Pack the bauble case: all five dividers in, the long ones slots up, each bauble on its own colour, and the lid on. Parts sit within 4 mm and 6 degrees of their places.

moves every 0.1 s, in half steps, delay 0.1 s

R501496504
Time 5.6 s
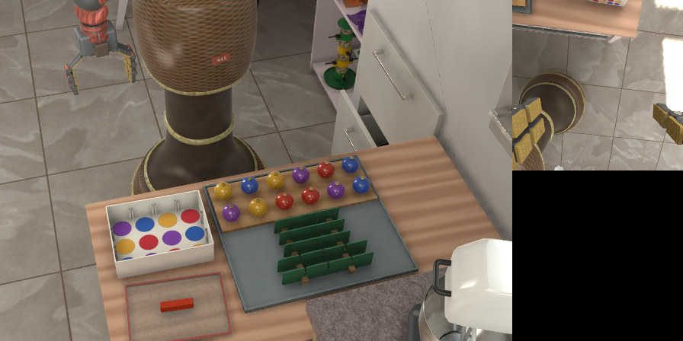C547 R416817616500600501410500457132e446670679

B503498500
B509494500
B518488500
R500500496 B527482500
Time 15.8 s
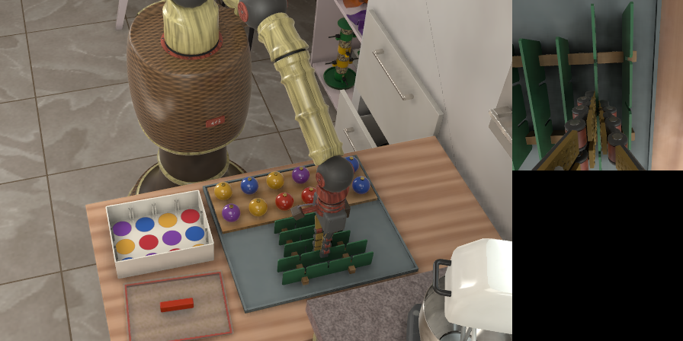C547 R555876532500600500528501404002e514748609

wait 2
R496484501
R496468501
R496440501
R491422504
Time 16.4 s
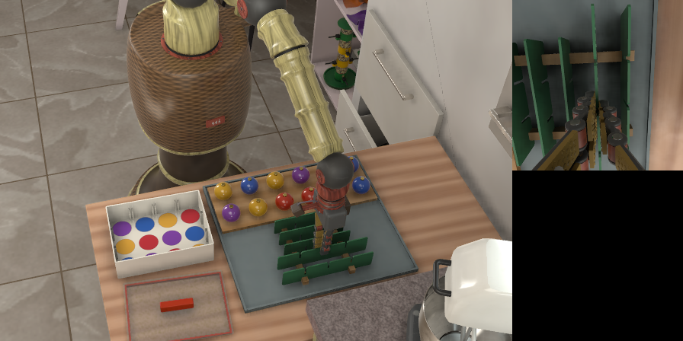C547 R555872532500600500528500404002e513746610

R473408508
R449414513502500499500
R423436517
R402464523502502499500
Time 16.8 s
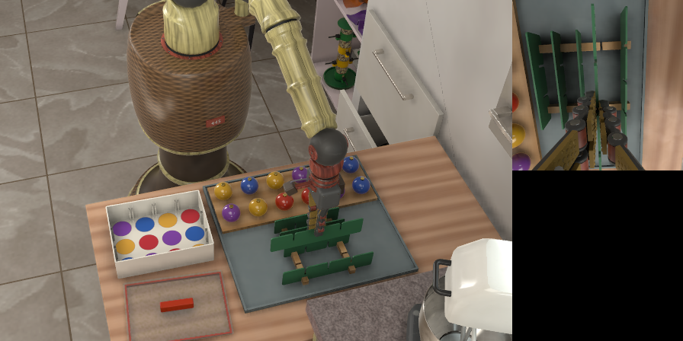C547 R548855533500600500528500404002e508734615

R394486525502502499500
R393492524
R392496526
R392496526500500500500
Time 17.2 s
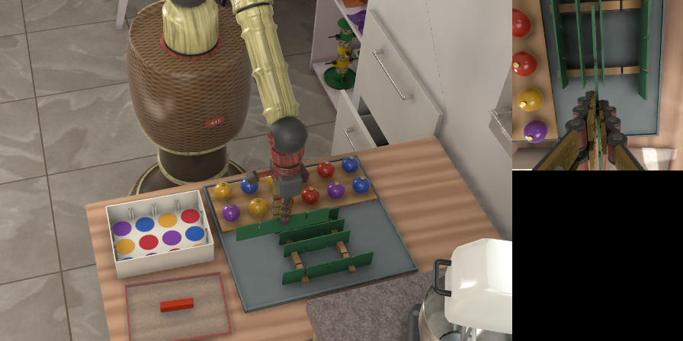C547 R526852538501600501527500404002e496723619

R392496526500502500500
R394496525
R394498525
R394498525502500499500
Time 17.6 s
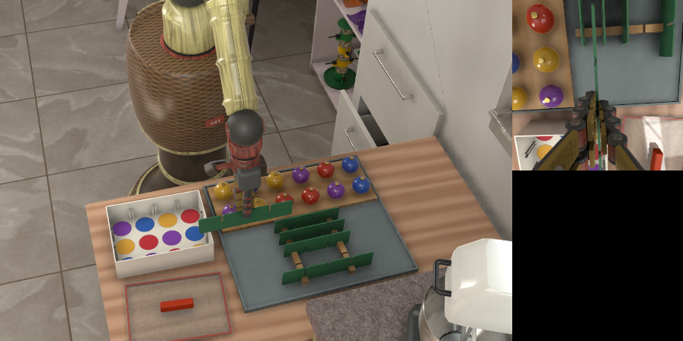C547 R501852544502600500527500404002e482716624

R394498525502502499500
R394496525
R394494525
R395496527
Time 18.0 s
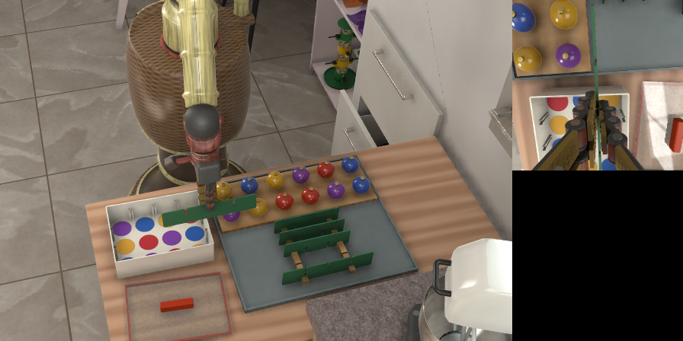C547 R479852549503600501526500403002e471712627

R395498527
R397502527500502500500
R406508523
R420516520
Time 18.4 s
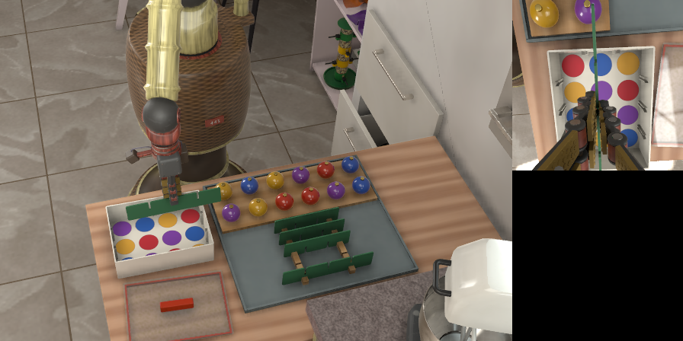C547 R457853554504600501525500403002e460711629

R450522515
R478520509501500502500
R495510504
R501500502
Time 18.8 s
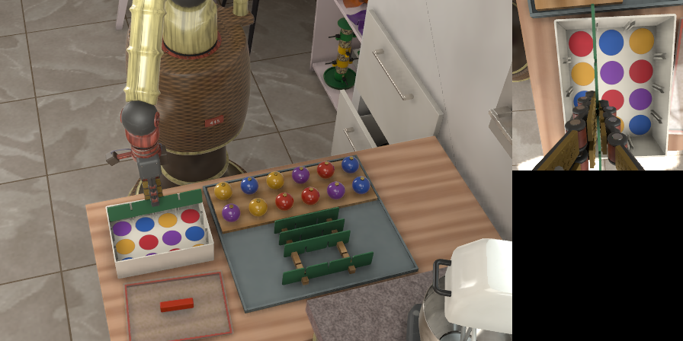C547 R450858556504600502525501403002e457713628

hold
R501496504
hold
hold
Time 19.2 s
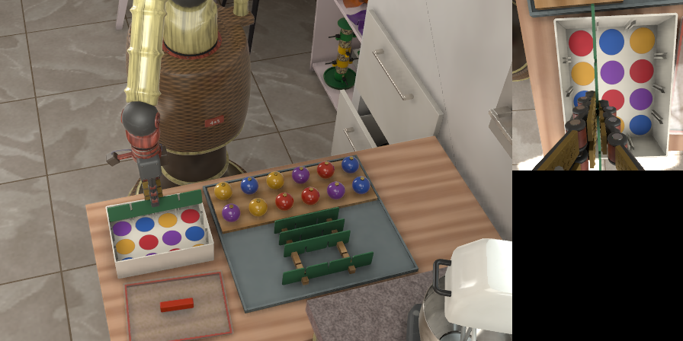C547 R450858556504600502525501403002e457713628

R503496503
hold
R503496503
hold
hold
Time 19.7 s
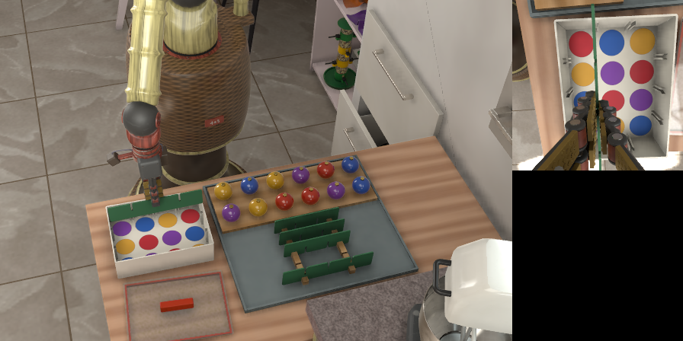C547 R450858556504600502525501403002e457713628

hold
R501510502
R500520500
R498518501
R496506500498500501500
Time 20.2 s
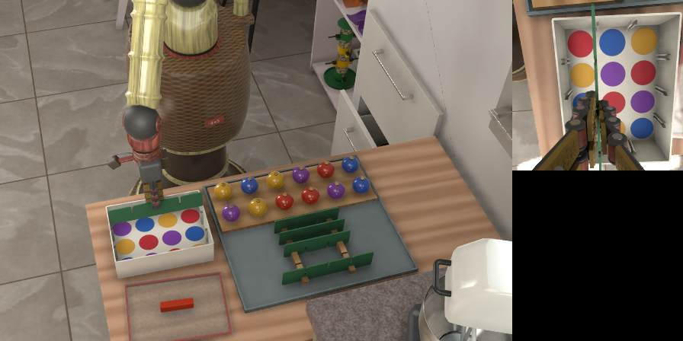C547 R450861556504600502525501403002e457715626

R496502501497500503500
R500504504
R503506503498500505500
R503510503498500507500
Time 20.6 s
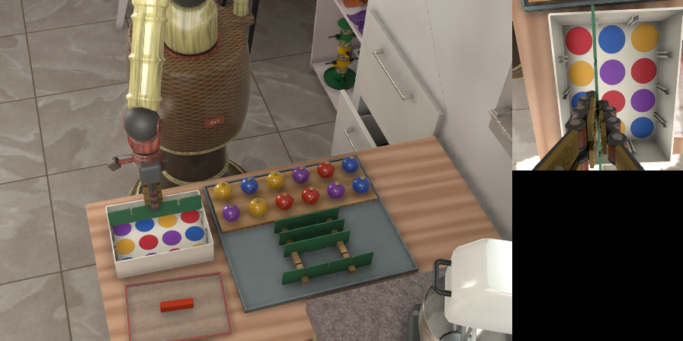C547 R450863556501600500525500403002e457715625

R503514503
R501518504
R501524502
R501530502
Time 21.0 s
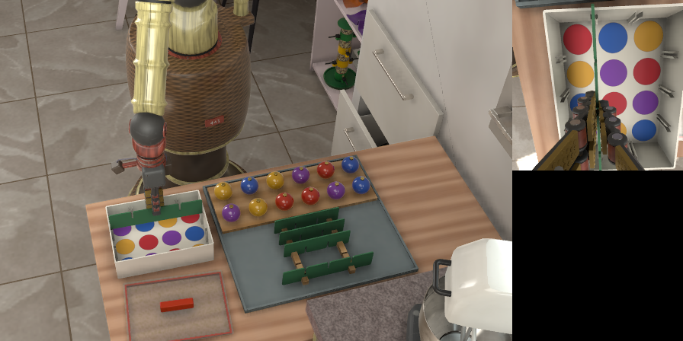C547 R450867556499600500525500403002e458718623

R501536504
R501536502
R501528504
R501518504500500500514
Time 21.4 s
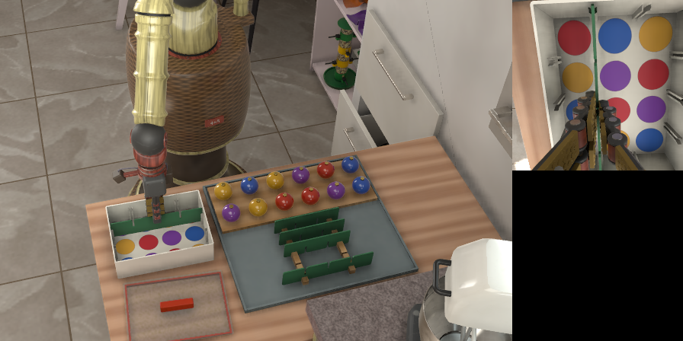C547 R450875556499600500525500403002e458722619

hold
R501498502
hold
hold
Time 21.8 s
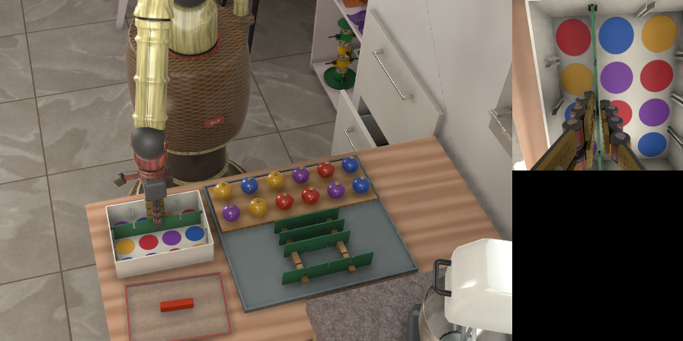C547 R450877556499600500525500403015e458723619

hold
hold
hold
hold
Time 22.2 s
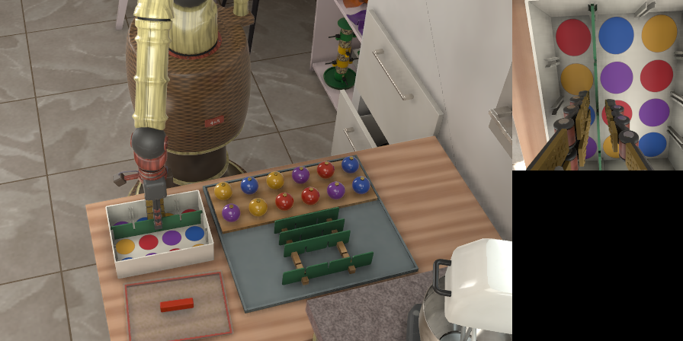C547 R450877556499600500525500403020e458723619

hold
hold
R501484502
R501468502
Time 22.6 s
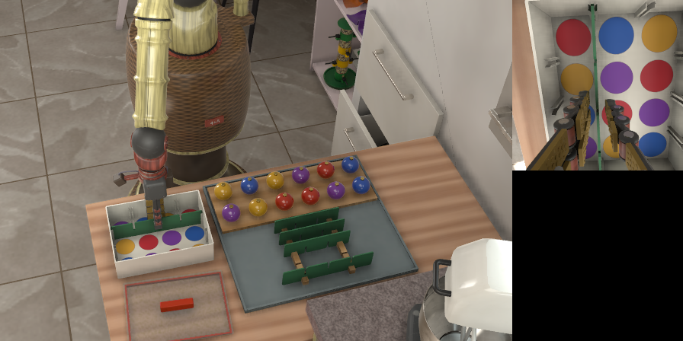C547 R450876556499600500525501403020e458723619

R506444500
R520426497500500500503
R547428484
R575444473
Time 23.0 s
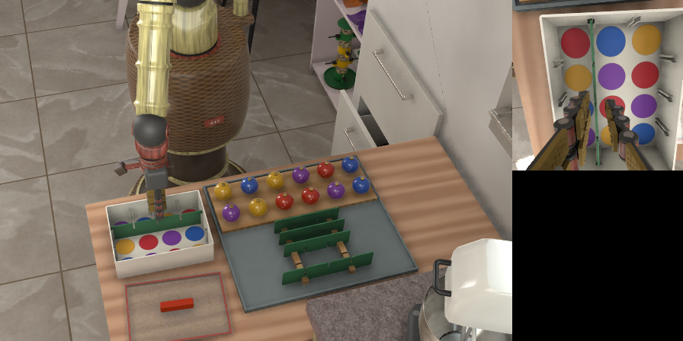C547 R453865555499600500525500403020e459717624

R593468464
R601486462500498500503
R604496463
R602498465
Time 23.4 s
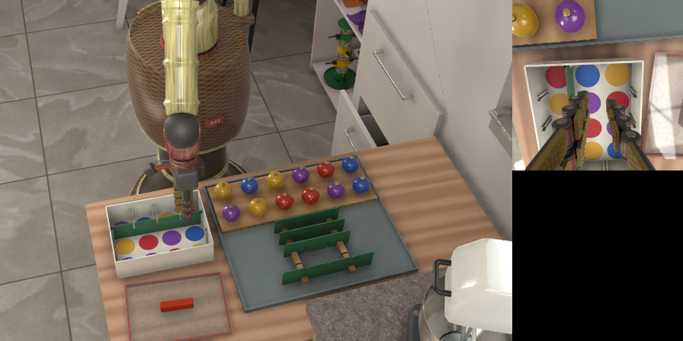C547 R475859546498600500526501403023e471717622

R602496463499498498500
R602496463
R604496463
R602496463
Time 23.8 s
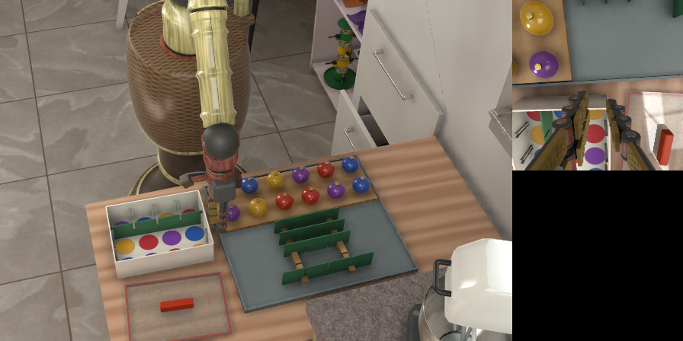C547 R494859539499600501526501404023e479721618

R601496462499498496500
R601498462
R601496462
R602496463
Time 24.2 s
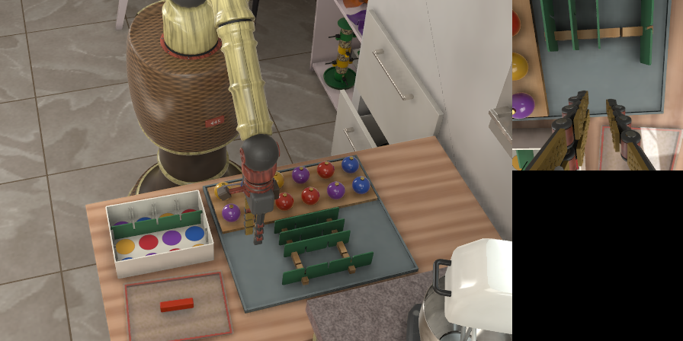C547 R516859530499600501527501404023e490728614

R602496463499498498500
R600498464
R590502466
R578506470
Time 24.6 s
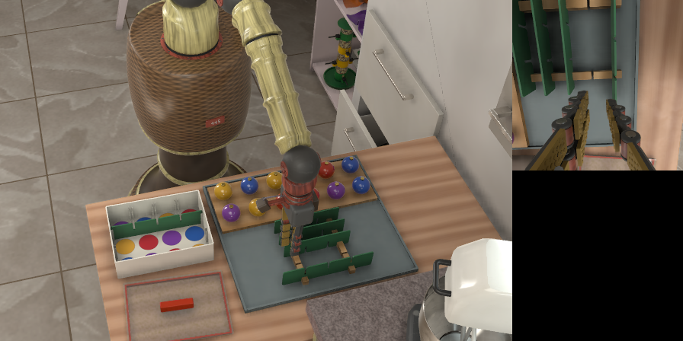C547 R539860521499600501528501404023e504741608

R552510480
R529512491
R507506497
hold
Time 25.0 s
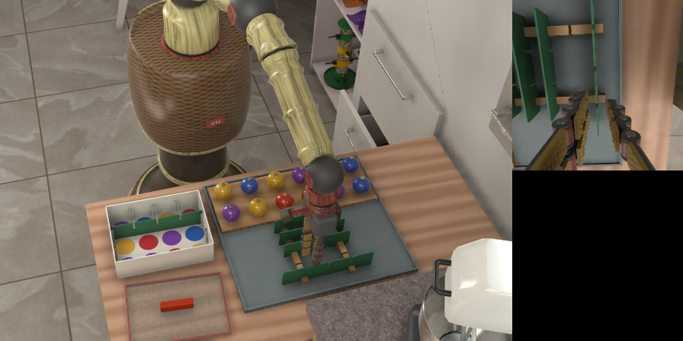C547 R548862518500600501528501404023e508748605

R496496501
hold
hold
hold
R496496500
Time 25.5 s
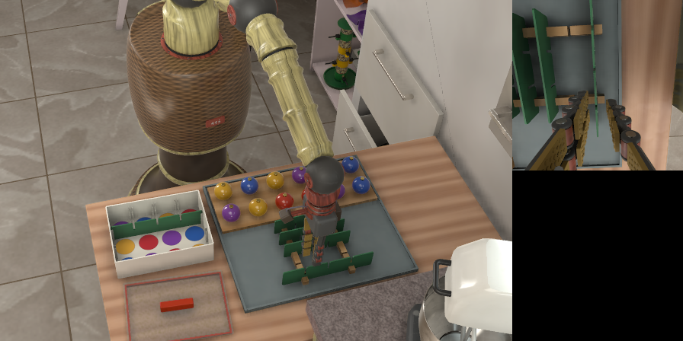C547 R548862518500600500528500404023e508748606

R494496500
R494496500
hold
hold
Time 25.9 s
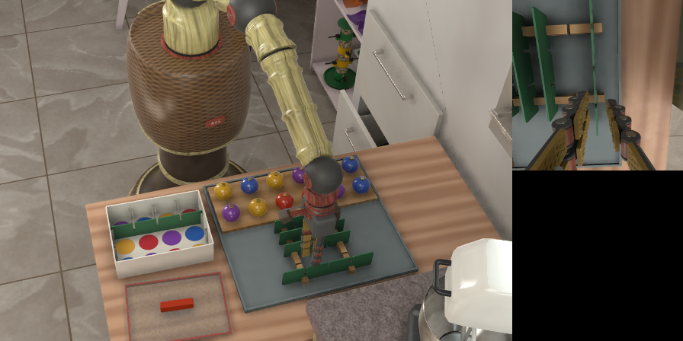C547 R547862518500600500528500404023e508748605

hold
R507502506
R516510509
R534522515
R544532520
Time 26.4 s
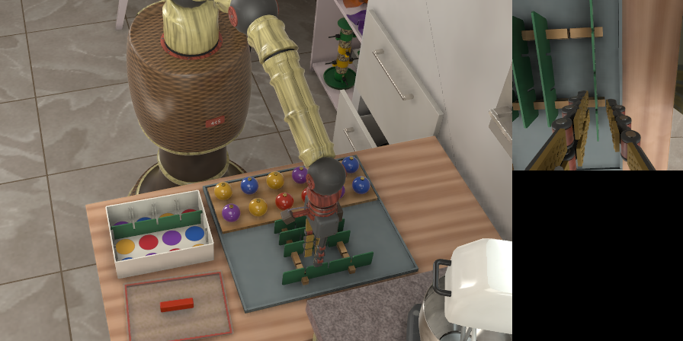C547 R549864519500600500528500404023e509749605

R541540519
R528540513
R515532507
R502524506
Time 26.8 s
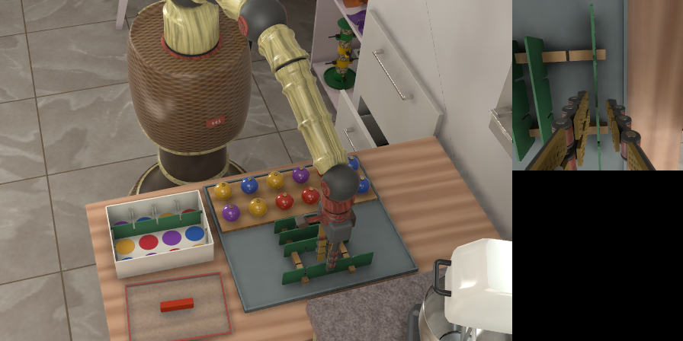C547 R558873522500600500528500404023e514755605

R497510503
hold
R498496501
R498496501500500500477
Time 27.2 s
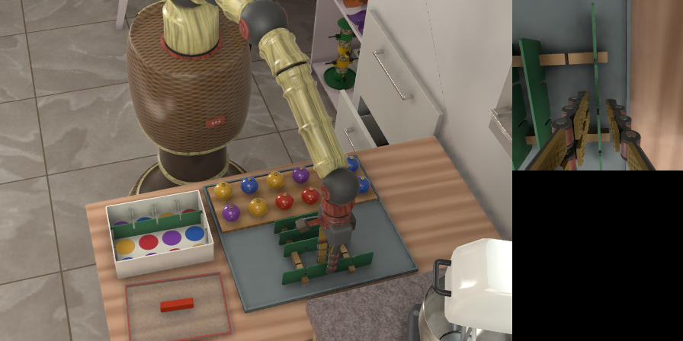C547 R558876522500600500528500404023e514757605

hold
hold
hold
hold
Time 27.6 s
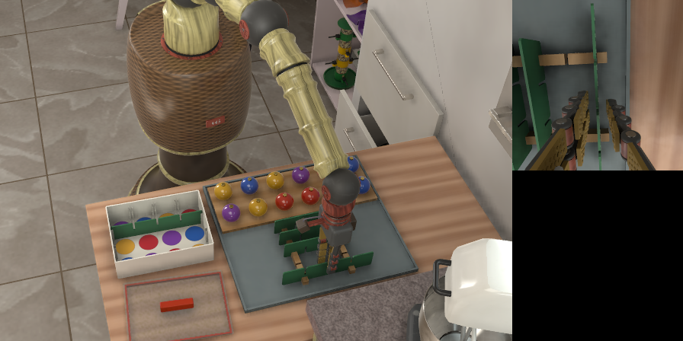C547 R558876522500600500528500404020e515757605

hold
hold
hold
hold
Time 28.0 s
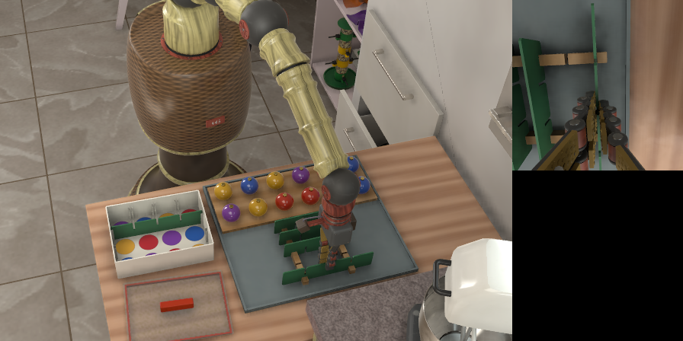C547 R558876522500600500528500404003e515757605

hold
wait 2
R496484501
R496470501
R496442501
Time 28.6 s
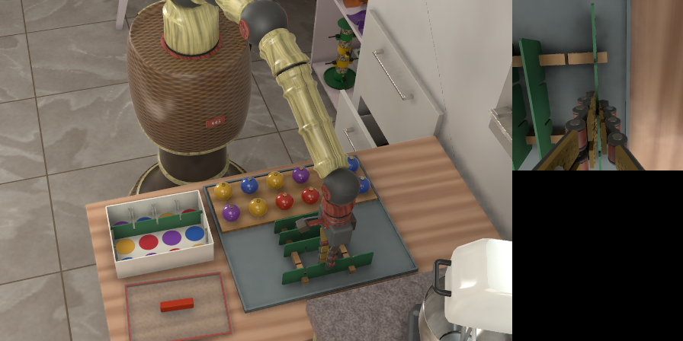C547 R558875522500600500528500404002e514756605

R493422503
R474408506
R450412510
R424434514502500499500
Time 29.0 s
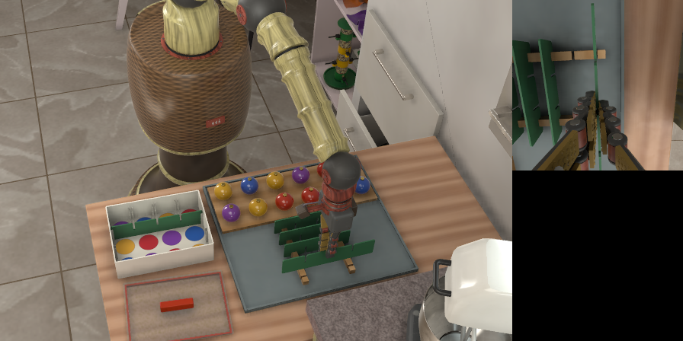C547 R555859523500600500528500404002e510743609

R405460519
R395486521502502499500
R394494519
R392498520
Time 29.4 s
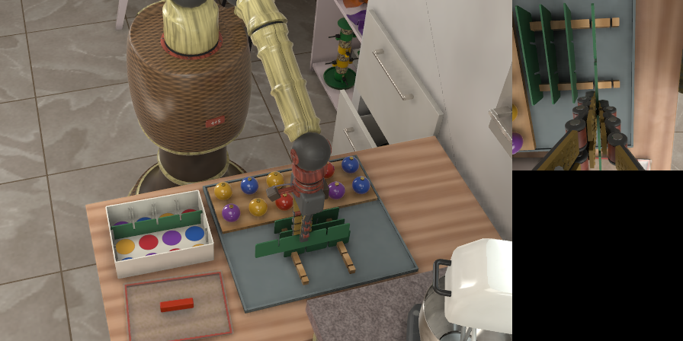C547 R535852526501600500527500404002e498731613

R392496520502500499500
R393496522
R395496521500502500500
R395496521500502500500
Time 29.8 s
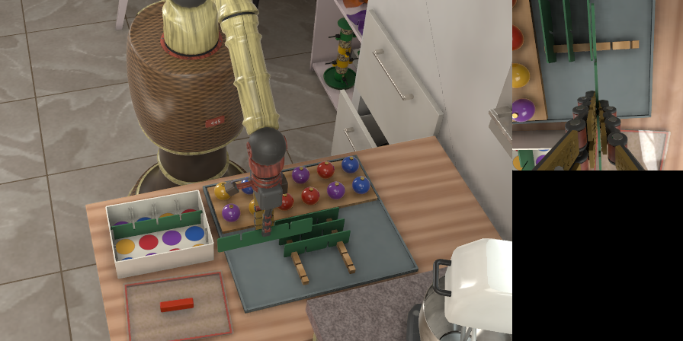C547 R515852530502600501527500404002e489726615

R395496521
R395498521
R395496521500502500500
R395496521
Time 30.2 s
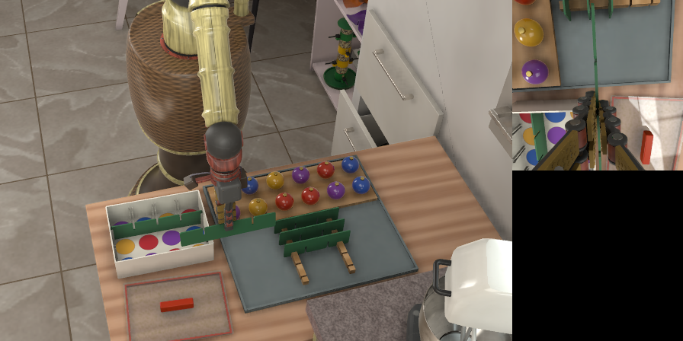C547 R490852534503600501526500404002e475720619

R395496521
R395498523503500501500
R399500521
R407508520500502500500
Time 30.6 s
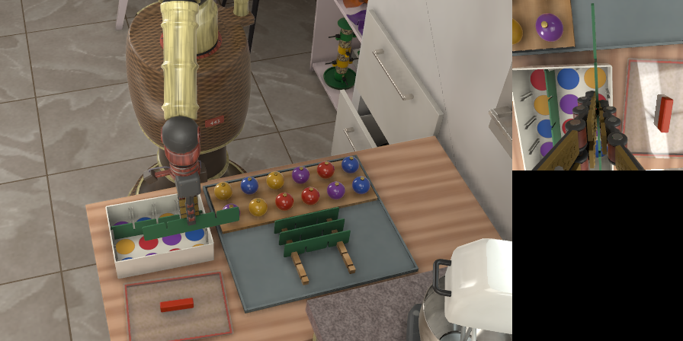C547 R471852538504600501526500403002e467718620

R423516517
R451520512
R477520507
R494510502
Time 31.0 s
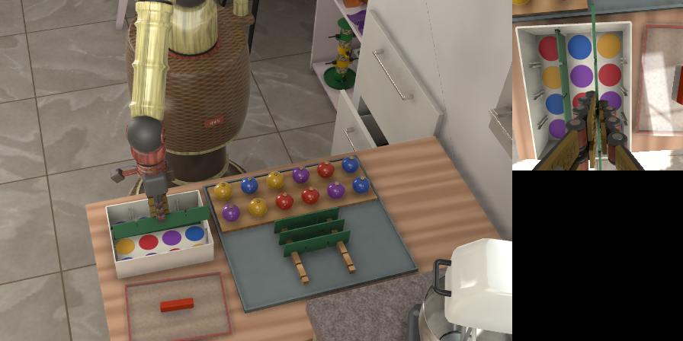C547 R454856541505600501525500403002e459719620

hold
R501496502500500500500
R501496504
R501498504
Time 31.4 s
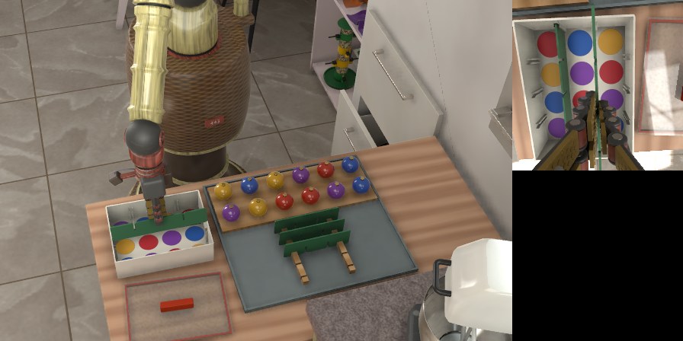C547 R453858541504600502525501403002e458720620

R503508503
R503520503
R498518501
R496506500
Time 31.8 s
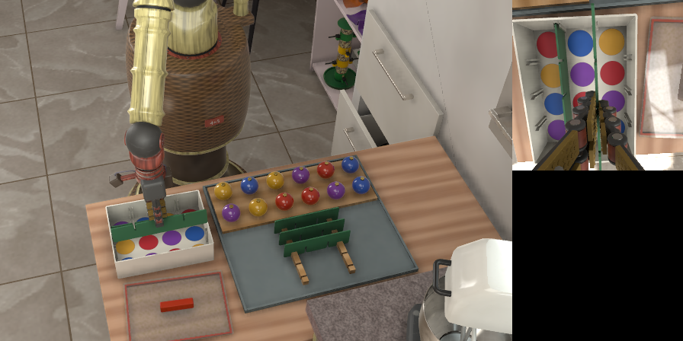C547 R454860541504600502525501403002e458721618

R497500503499500503500
R500504504498500505500
R503508503498500507500
R503510503498500507500
